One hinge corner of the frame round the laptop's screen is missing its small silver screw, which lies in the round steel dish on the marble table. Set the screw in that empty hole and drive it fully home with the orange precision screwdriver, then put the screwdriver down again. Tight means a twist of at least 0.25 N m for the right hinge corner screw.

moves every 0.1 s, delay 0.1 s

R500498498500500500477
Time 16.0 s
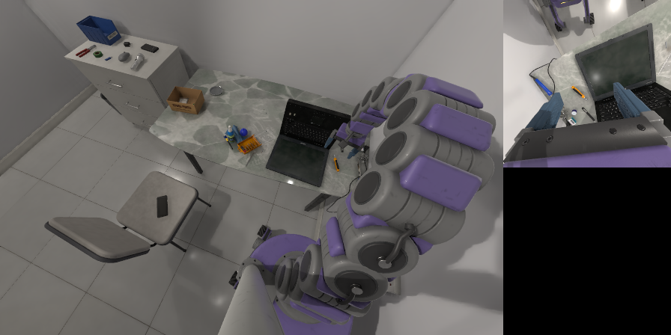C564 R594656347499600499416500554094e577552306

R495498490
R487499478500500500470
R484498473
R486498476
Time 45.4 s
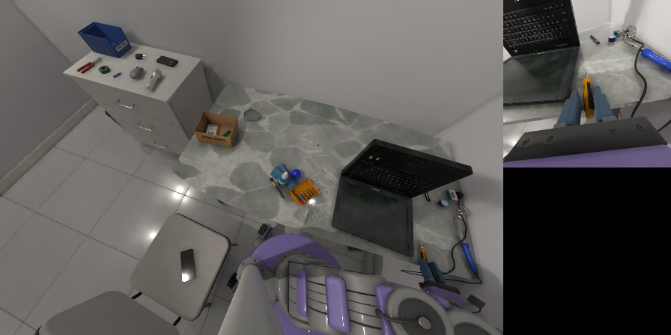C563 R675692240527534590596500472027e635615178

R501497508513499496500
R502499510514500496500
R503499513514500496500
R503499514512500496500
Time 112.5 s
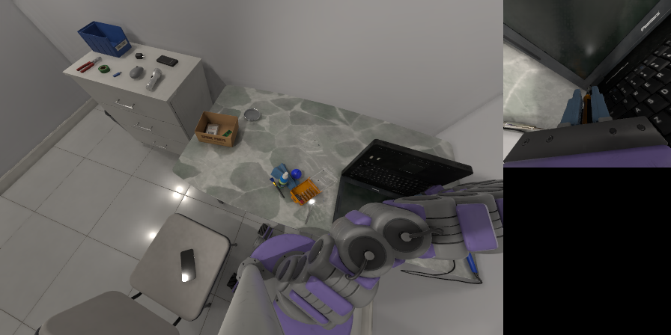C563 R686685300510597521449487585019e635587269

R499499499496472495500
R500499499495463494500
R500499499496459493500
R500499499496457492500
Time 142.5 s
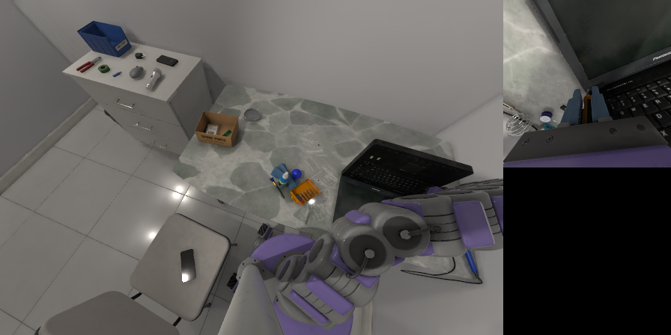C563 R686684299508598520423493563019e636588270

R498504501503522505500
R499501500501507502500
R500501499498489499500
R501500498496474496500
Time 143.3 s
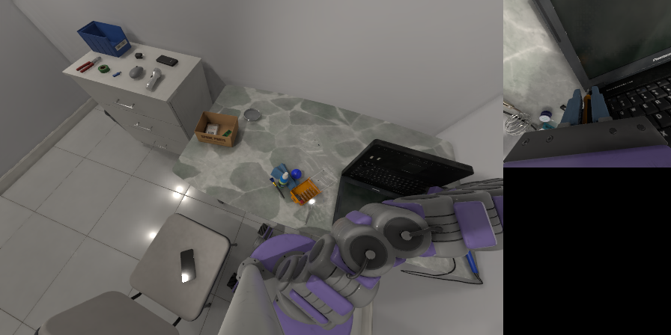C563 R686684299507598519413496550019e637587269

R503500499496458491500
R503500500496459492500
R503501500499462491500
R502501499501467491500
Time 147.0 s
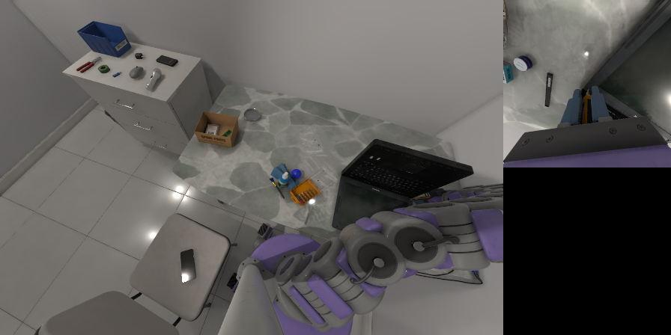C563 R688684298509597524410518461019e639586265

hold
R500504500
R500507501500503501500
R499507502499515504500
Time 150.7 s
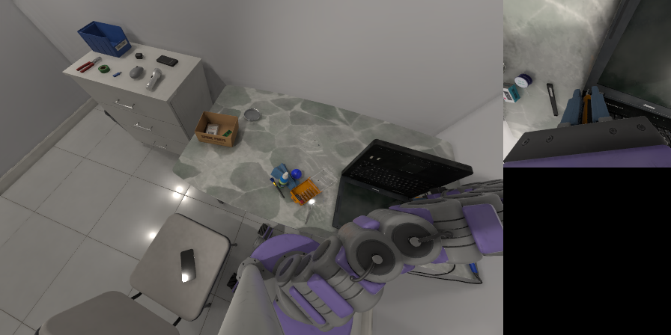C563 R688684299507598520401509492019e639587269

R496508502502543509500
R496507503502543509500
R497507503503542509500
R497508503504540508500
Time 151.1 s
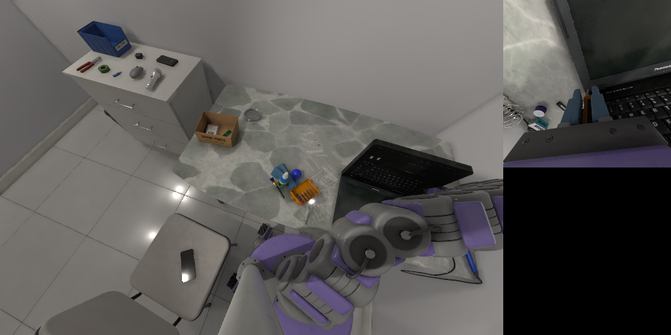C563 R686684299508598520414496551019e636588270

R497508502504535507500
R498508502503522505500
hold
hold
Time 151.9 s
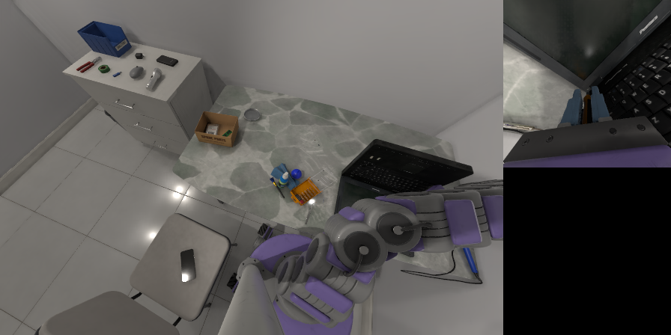C563 R685684300508597521447486584019e634589270

R501501499496474495500
R502501498496466494500
R502501498496462493500
R502501498497459491500
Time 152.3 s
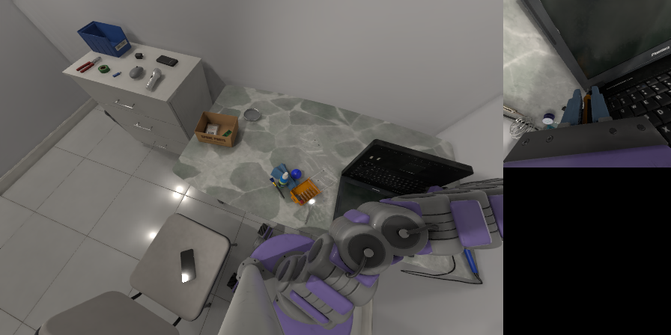C563 R686684299507598519418495556019e636588270

R503501499497458491500
R503501499496459492500
R503501500496460491500
R503501500499462490500
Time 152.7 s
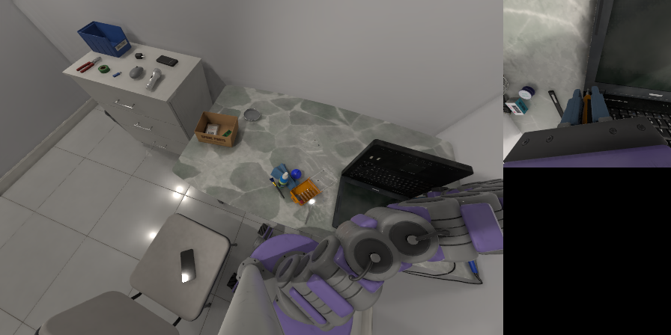C563 R687684299507598519400508499019e638587269

R502501500500467491500
R501501500501480494500
hold
hold
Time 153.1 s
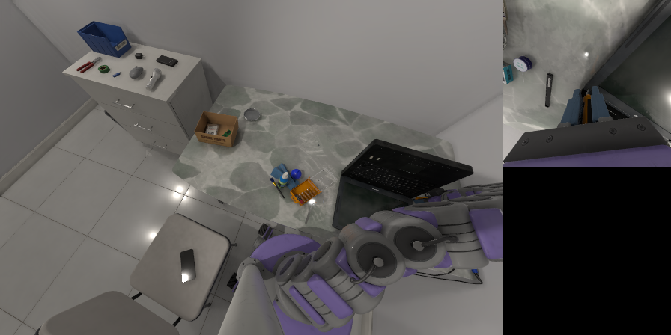C563 R688684299509597524410518461019e639586266

hold
hold
R500504501
R500507501499502500500
R499507502499514504500
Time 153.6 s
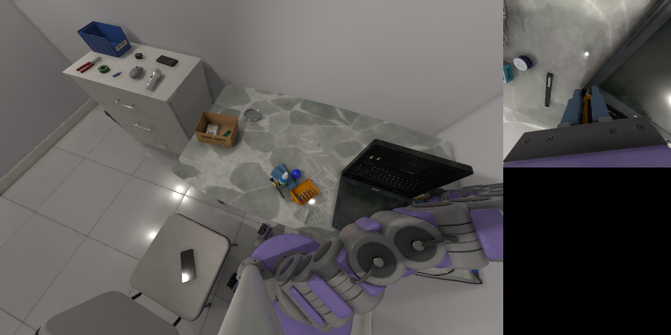C563 R688685299509597524410518461019e639586266

R498508502498528508500
R497508502499536509500
R497508501501540508500
R496508502503543509500e494511507
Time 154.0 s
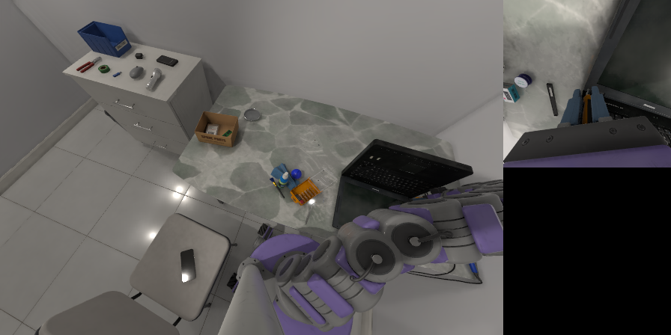C563 R688684299508598520401509493019e639587269

R496508502503544509500
R496508503503543509500
R497508503503542509500
R497508503503539509500
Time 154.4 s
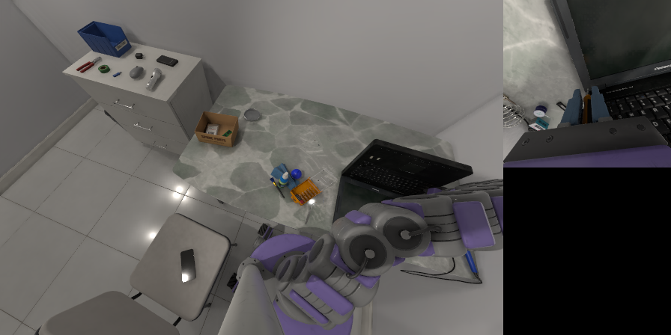C563 R686685299508598520414496552019e636588270

R497507503504534507500
R498505502503522505500
R499502501501507502500
R500502500498489499500
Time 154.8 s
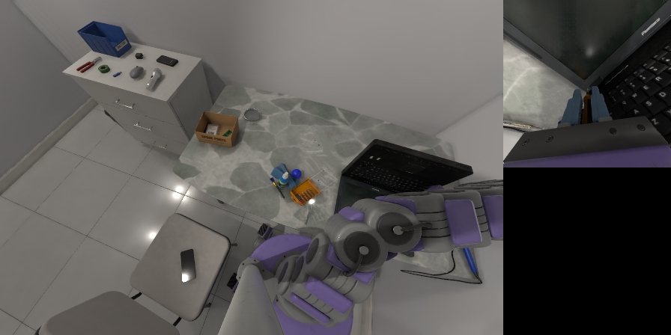C563 R686685300509597521446486583019e634590270

R501502499496474496500
R502502498495465493500
R502502498496462492500
R503501498497460492500
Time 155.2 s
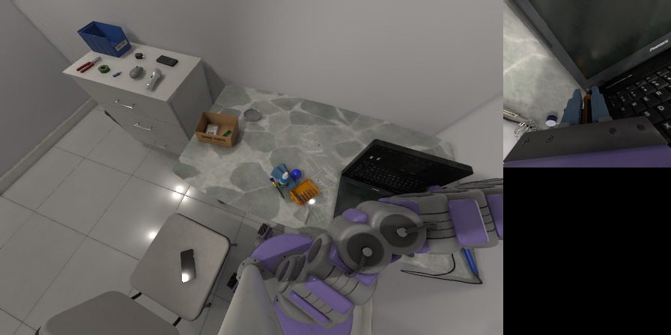C563 R686684299507598519422494562019e636588270

R503501499496458492500
R503501499496458491500
R503501500497459491500
R503501500499462491500
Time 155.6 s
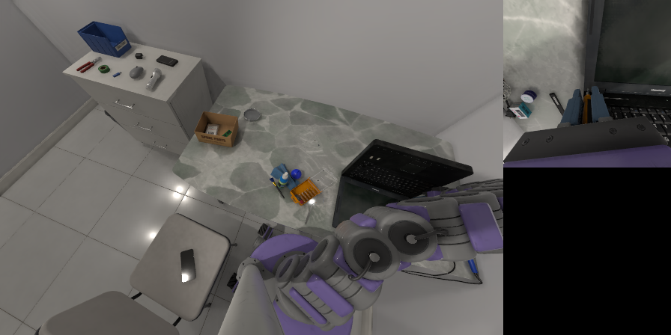C563 R687684299508598519400507506019e638587269

R502501500500467491500
R501502500501480494500
hold
hold
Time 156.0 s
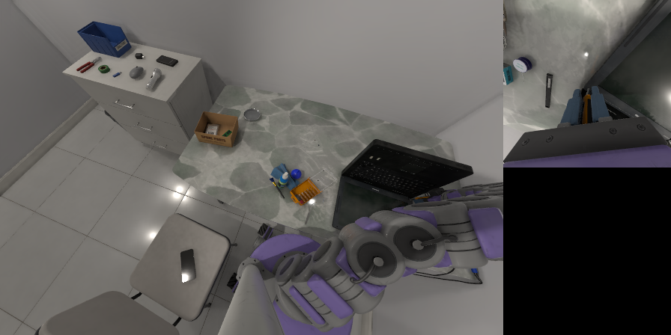C563 R688685299509597523409518462019e639586266

hold
hold
hold
R500504501
R499507501499503500500
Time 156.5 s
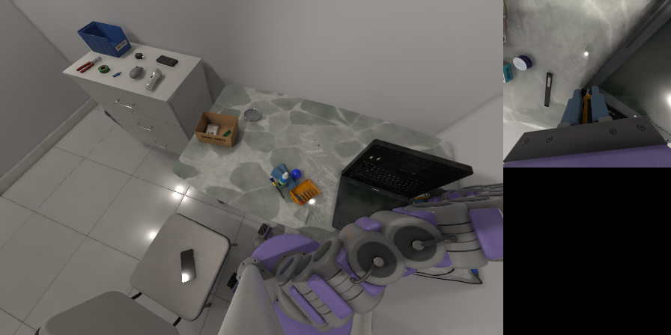C563 R688685299509597524410518461019e639586266

R499507502498515503500
R498507502498528507500
R497508501500536509500
R497508501502540509500e495511507
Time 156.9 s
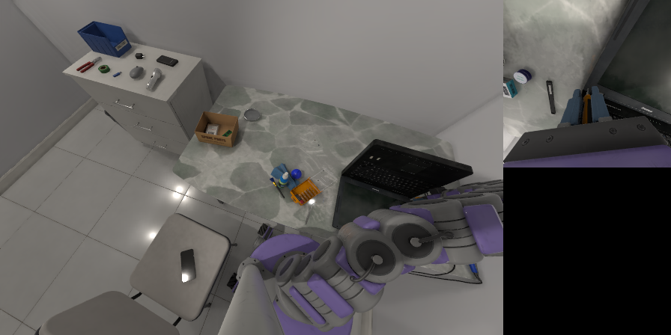C563 R688685299508598520402511486019e639587269

R496508501502542509500
R496508502502543509500
R496508502503543509500
R497508503503542509500
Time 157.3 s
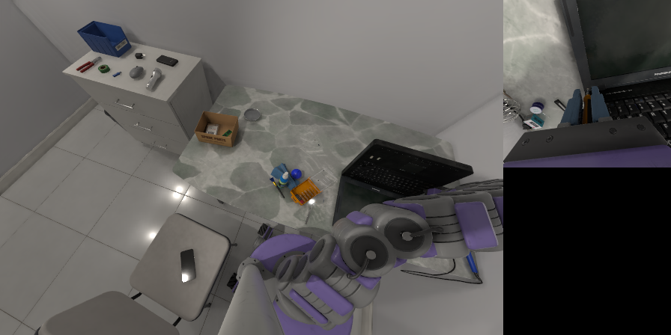C563 R687684299508598520410498545019e637588270

R497508503503540509500
R497507503504535508500
R498504501503522505500
R498502500500507502500
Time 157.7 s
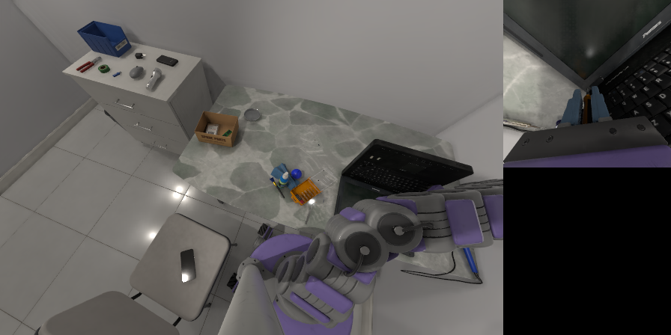C563 R686684300508597521445487583019e635589270

R500501499497489499500
R500501498496474496500
R501501498496465494500
R501501498496461492500
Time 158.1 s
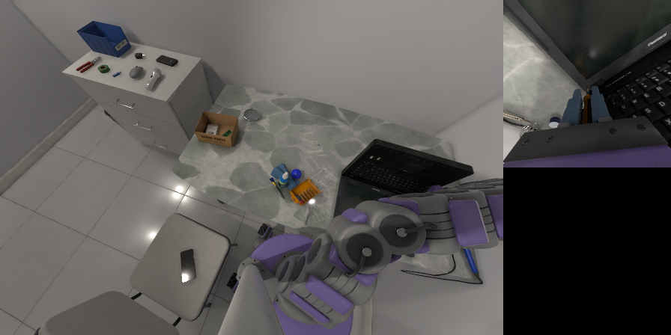C563 R686684299507598520427492568019e635588270

R502501498496459492500
R502501499496459492500
R503501499496459491500
R503500500497459491500
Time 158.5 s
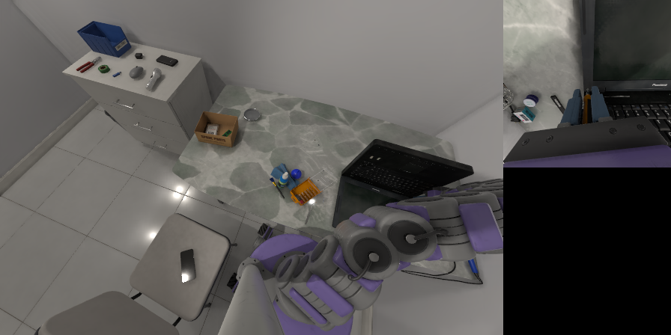C563 R687684299507598519401505514019e637587269

R502501500499462491500
R502501500500467491500
R500501500501480494500
hold
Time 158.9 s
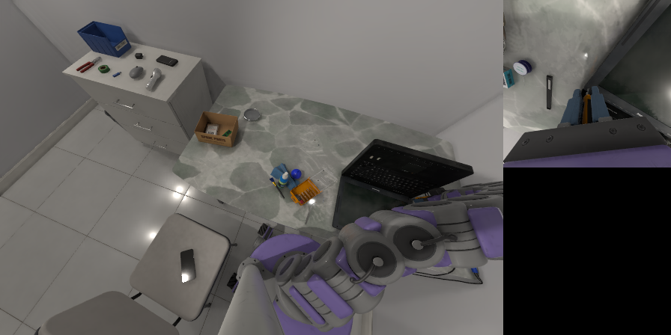C563 R688684299509597523409517463019e639586267

R499501500500499500500
hold
hold
R500504501
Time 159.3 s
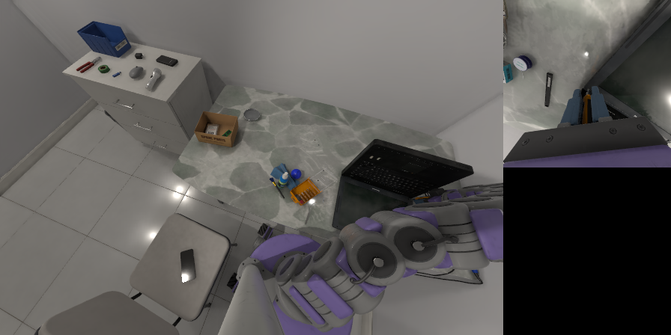C563 R688684299509597524410518461019e639586266

R500507501499502500500
R499507502499514503500
R498507502498528507500
R497507502499536509500
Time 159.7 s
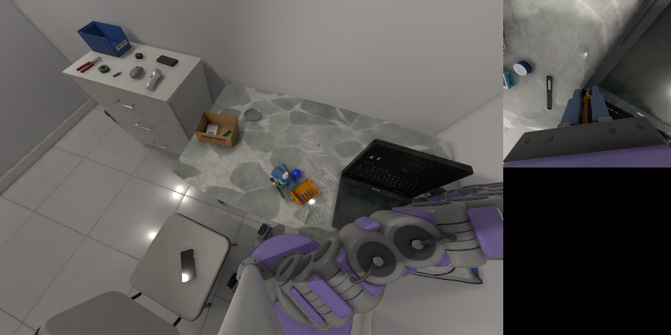C563 R688684299509597522405515473019e639586267

R496508501501540509500e495510509
R496508501503543509500e494512508
R496508502503544509500
R497508503502543510500
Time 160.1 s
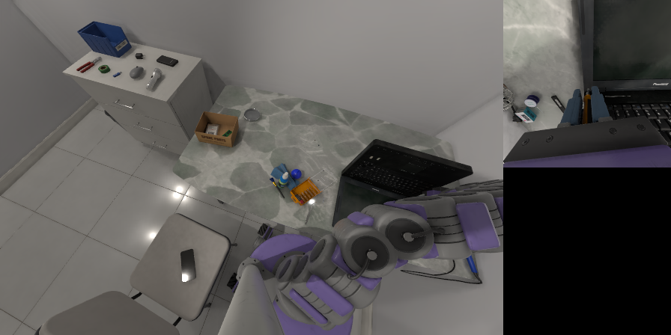C563 R687685299508598520405502531019e637588269

R497507503503542510500
R497508503504539508500
R497507503504535507500
R498504502503522505500
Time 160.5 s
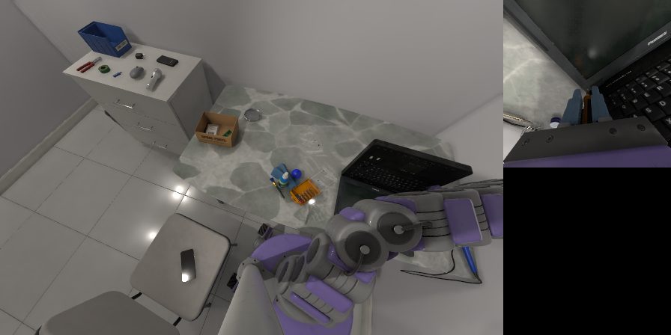C563 R686685300508597521437489577019e635590271

R498501500501507502500
R499501499498488498500
R500500498495474495500
R501500498495466494500
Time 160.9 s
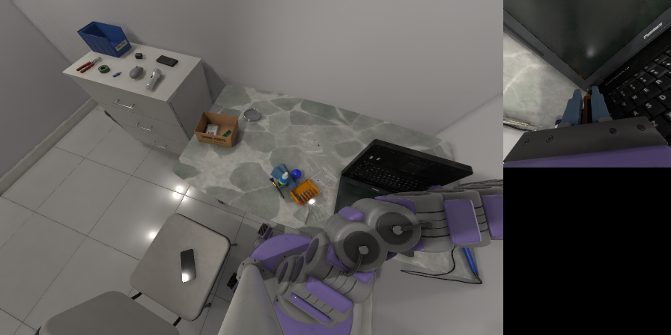C563 R685685300508598520436489576019e634589270

R502500498496462493500
R502500498496459492500
R502500498496458492500
R503500499496459492500
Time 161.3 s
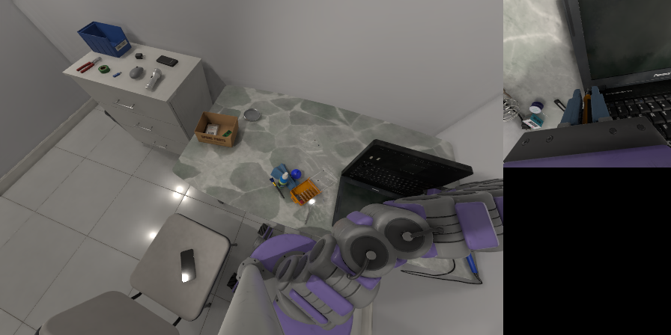C563 R686685299508598519404502529019e636587269

R503500500497460491500
R503500500499462490500
R502500500501467491500
R501500499501480494500
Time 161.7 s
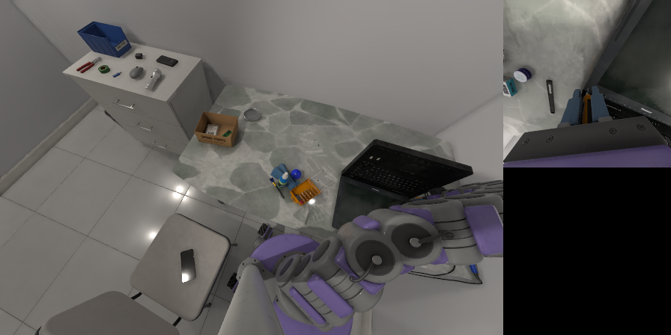C563 R688685299509597521405515472019e638586268

hold
R499500500500499499500
hold
hold
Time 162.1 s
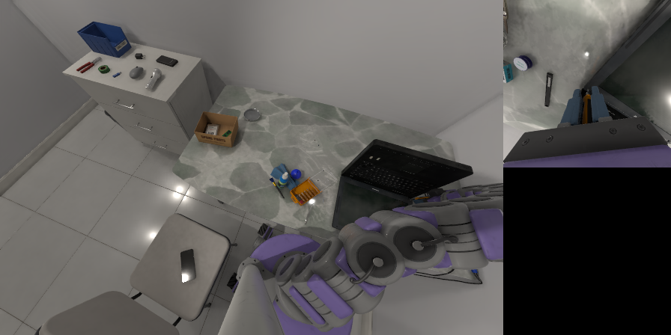C563 R688685299510597523410518461019e638586266

R500504501
R500507501500502501500
R499507502499514504500
R498507502498528508500
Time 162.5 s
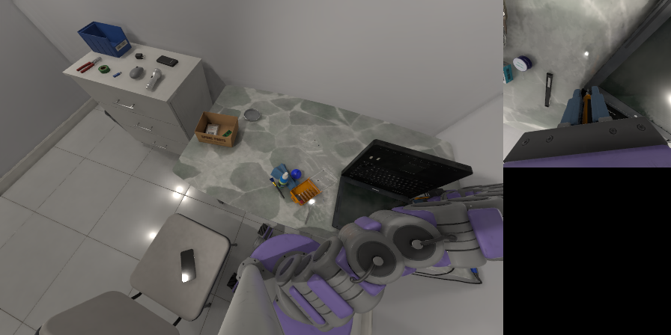C563 R688685299509597524408517464019e639586266

R497507502499537509500
R496508501501540509500e494511509
R496508501502542509500
R496508502502543509500
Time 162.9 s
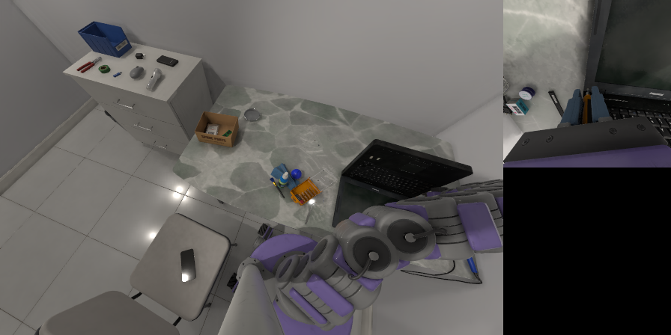C563 R687685299508598520401505515019e638588269

R496508502502543509500
R496508502503542509500
R497508503504540508500
R497508503504535508500
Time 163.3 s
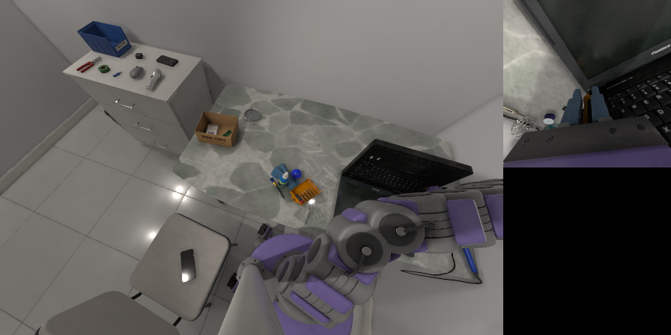C563 R686685300508598520428492569019e635589271

R498508502502522505500
hold
hold
hold
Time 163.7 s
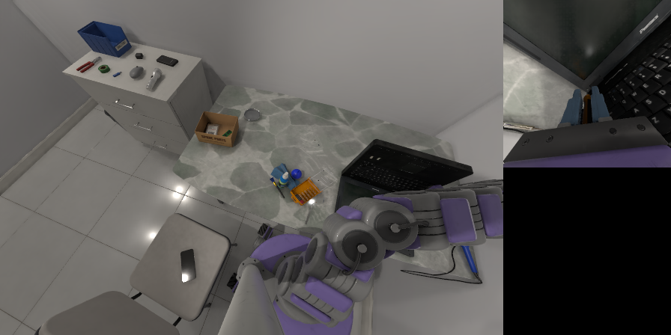C563 R686685300509597521448486584019e634590271

R499504500
R499501500499499501500
R500501499498487499500
R501501499496473496500
R501501498496465493500
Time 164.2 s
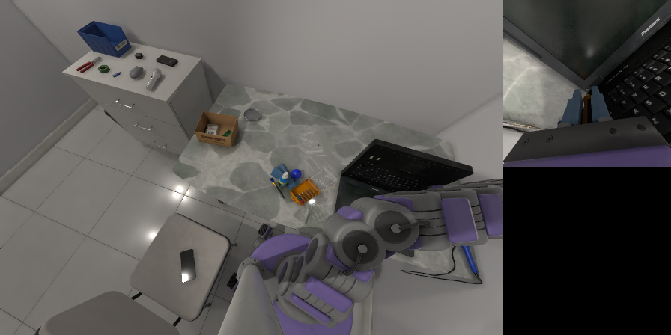C563 R685684300508598521441488580019e634590271

R502501498496461492500
R502500498496459492500
R502500499496458491500
R502500499497458491500
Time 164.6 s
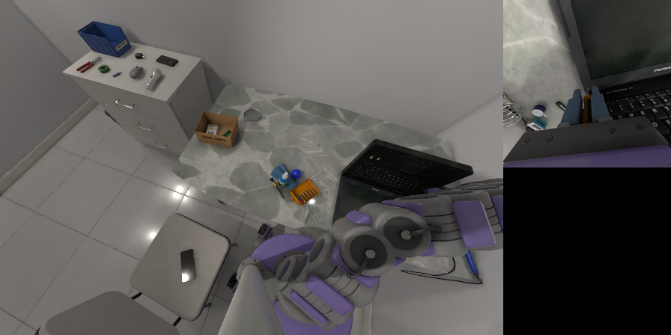C563 R686684299507598519406500535019e637588269

R503500500497459491500
R503500500499462491500
R502501499501467491500
R501501500501480494500
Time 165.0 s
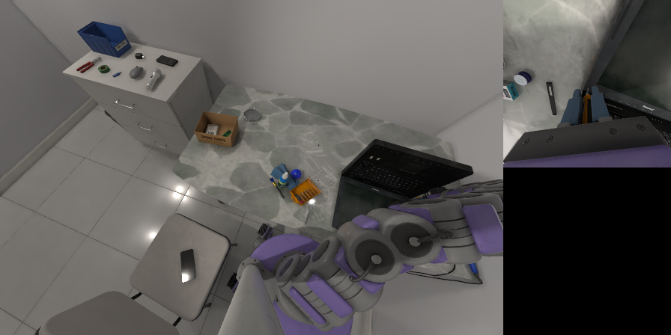C563 R687684299508597521404513476019e638586268

R500500500500493497500
hold
hold
R500504500500500500500
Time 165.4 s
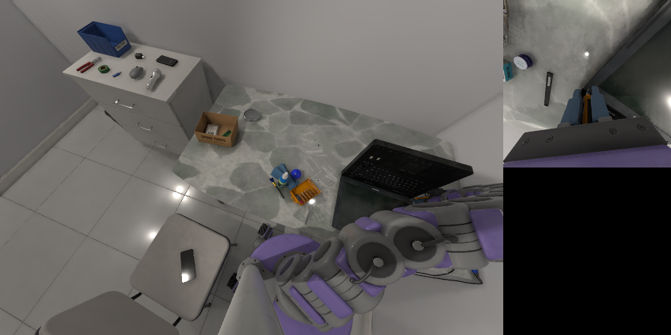C563 R688685299509597524411519459019e639586266

R500507501499502501500
R499507502499515504500
R498507502498528507500
R497507501499537509500
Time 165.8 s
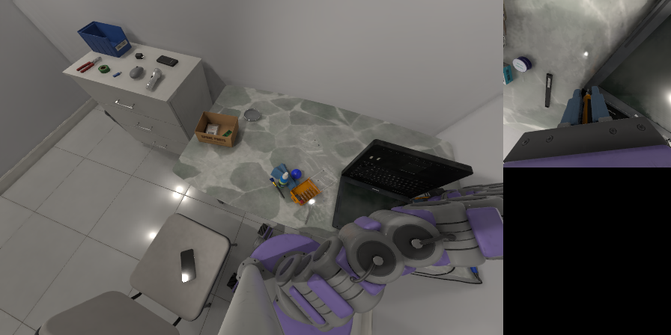C563 R688685299508597523407516467019e639587267

R496507501501541509500e495510510
R496507501503543509500
R496507502503544509500
R497507502502543509500
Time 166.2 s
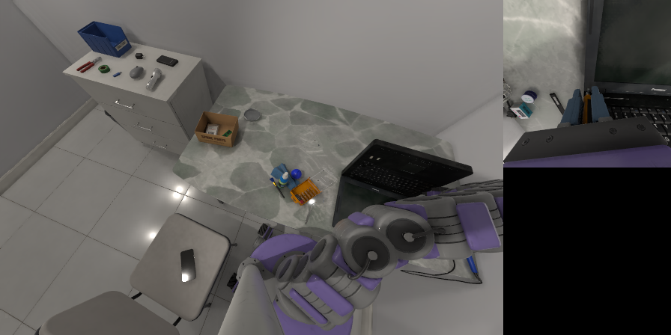C563 R687685299508598520403503522019e637588269

R497507503503542509500
R497507503504540508500
R497507503504535507500
R498504502503522505500
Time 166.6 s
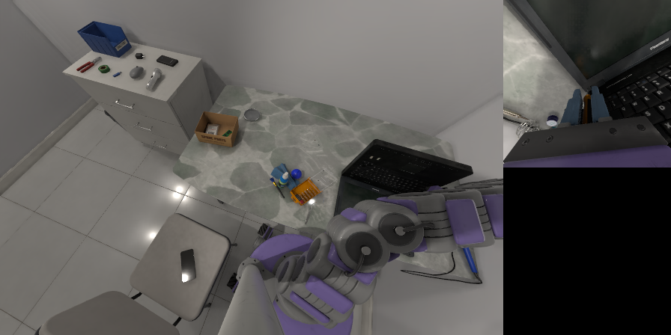C563 R686685300508598520433490573019e635589271

R499501500501507502500
R500501499498489499500
R501500499496474496500
R501501498496465493500
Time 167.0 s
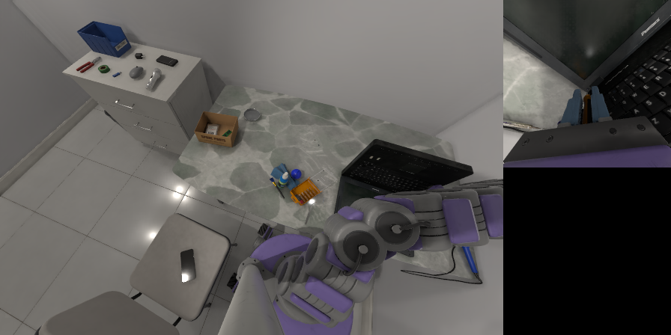C563 R685684300508598521441488580019e634590271

R502501498496461492500
R502501498496459492500
R502501498496458491500
R502501499497458491500
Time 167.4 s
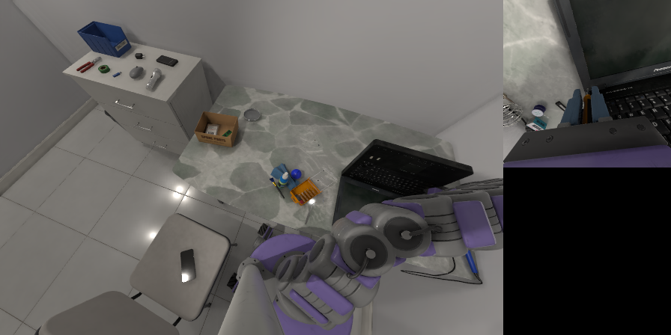C563 R686685299507598519407500536019e637588269

R503500499497459491500
R503501500498462491500
R502501500500466491500
R501501499501479494500
